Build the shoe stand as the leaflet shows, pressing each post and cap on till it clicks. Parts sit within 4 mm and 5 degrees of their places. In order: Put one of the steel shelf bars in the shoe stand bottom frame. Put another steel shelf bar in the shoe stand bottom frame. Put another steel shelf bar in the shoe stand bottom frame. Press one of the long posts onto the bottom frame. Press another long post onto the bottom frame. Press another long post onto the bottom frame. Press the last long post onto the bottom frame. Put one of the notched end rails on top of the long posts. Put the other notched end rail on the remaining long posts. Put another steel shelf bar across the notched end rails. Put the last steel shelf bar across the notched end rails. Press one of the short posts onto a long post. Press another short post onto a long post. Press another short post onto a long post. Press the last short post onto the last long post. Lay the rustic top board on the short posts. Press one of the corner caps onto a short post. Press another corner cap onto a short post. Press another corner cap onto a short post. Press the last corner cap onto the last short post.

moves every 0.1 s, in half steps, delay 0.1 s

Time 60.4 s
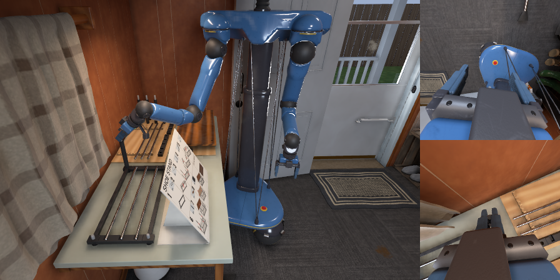C530 R386637499433572517523500597011e475625545 L603706513500600500402500518094e616629590

hold
R504498500
R515486496
R528472497
R537464515500504500500
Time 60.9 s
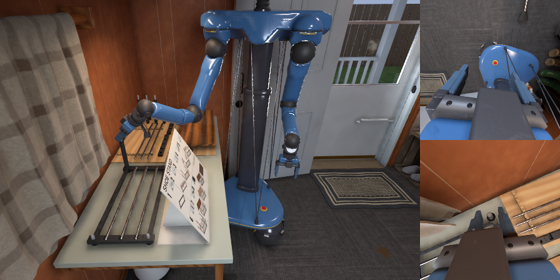C530 R388635498433572516523500597037e475625544 L603707513500600500402500518094e616629590

R541464541498508499500
R530476569499510497500
R516490593499514497500
R508498605499516497500
R508500607501516498500
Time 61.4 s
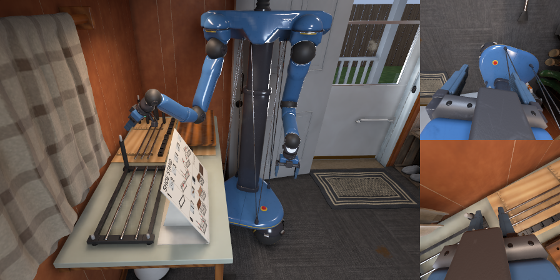C530 R396628516435573521532501595037e479629550 L603707513500600500402500518094e616629590

R506500606501518498500
R506500606499518497500
R505500608498516499500
R505500608500516500500
R504500605501516498500
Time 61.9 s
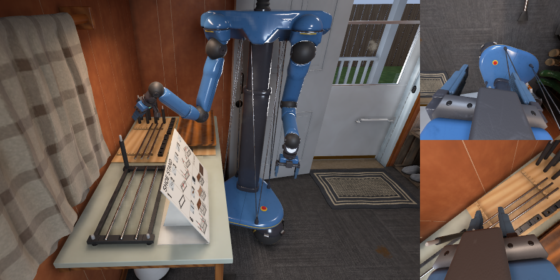C530 R397628546440574530546501589037e483634563 L603707513500600500402500518094e616629590

R504500605499516497500
R504502605499518497500
R504502605501516498500
R505500604500516500500
R507500605500516500500
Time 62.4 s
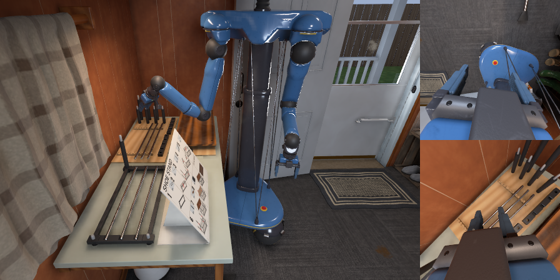C530 R398629575447576538559501581037e486636573 L603707513500600500402500518094e616629590

R506500606499516497500
R504500605499516497500
R505500604501516498500
R505500604500516500500
R505500604500516500500
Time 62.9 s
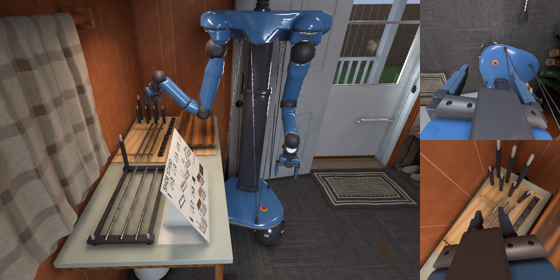C530 R400629605455577545571501571037e487636579 L603707513500600500402500518094e616629590

R505500604499516497500
R504500605499516497500
R505500604500516500500
R506500600500516500500
R505498593499516497500
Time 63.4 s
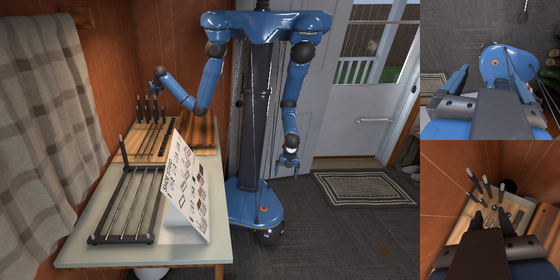C530 R401629634463578550581501559037e482635586 L603707513500600500402500518094e616629590

R506498569501510498500
R503500541500506500500
R501500522500504500500
R499498511
hold
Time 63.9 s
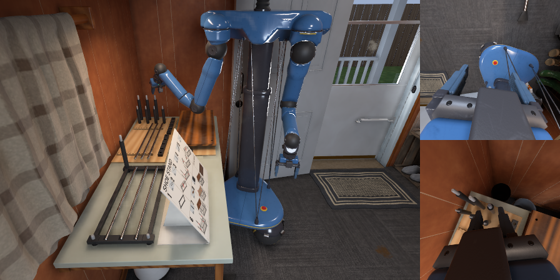C530 R401629648468579552585500553037e477633592 L603707513500600500402500518094e616629590

hold
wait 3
R493518510
R486536520
R484542526500502500500
R482542525
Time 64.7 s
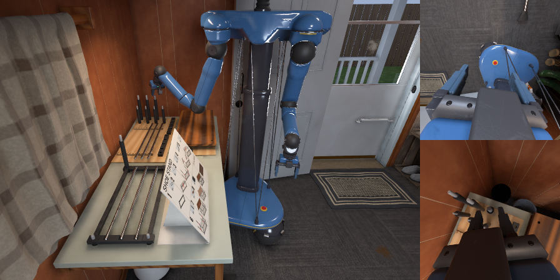C530 R399634652468579552585500552037e478633593 L603707513500600500402500518094e616629590

R485536524
R489526519
R495514511
R499504502
hold
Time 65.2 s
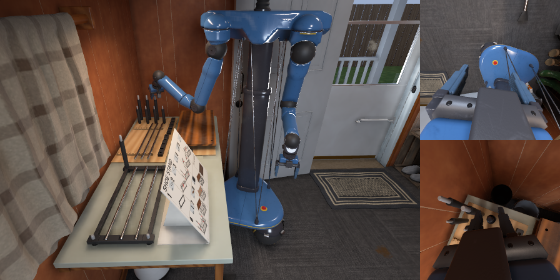C530 R396642657468579552585500552037e478633594 L603707513500600500402500518094e616629590

R501498498500500500464
hold
R500500500
hold
hold
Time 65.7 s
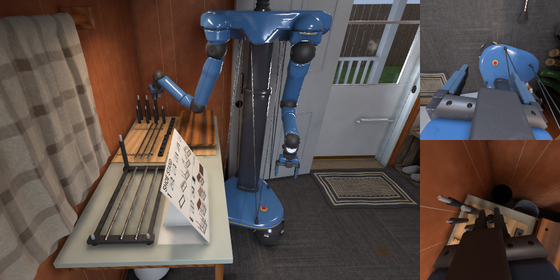C530 R396642656468579552585500552013e478633594 L603707513500600500402500518094e616629590

hold
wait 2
R500478500
R498456499500498500500
R494434493501494503500
R491418487502490505500
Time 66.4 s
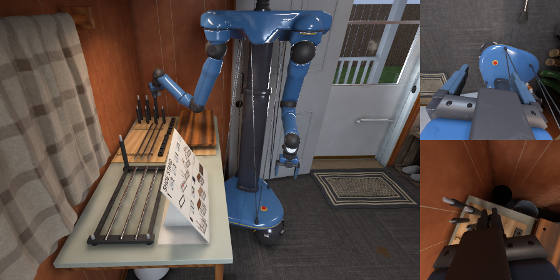C530 R396637656468579552585500553011e476632595 L603707513500600500402500518094e616629590

R484406477501484507500
R482402467501478507500
R483412450501472507500
R486430434501468507500
R492454417502464505500
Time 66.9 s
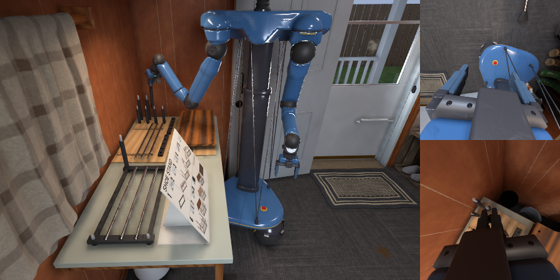C530 R392613648454576546574504567011e467628598 L603707513500600500402500518094e616629590

R497476406505464504500
R501494399503464503500
R504504396503464503500
R505512394504462502500
R506516392504462502500
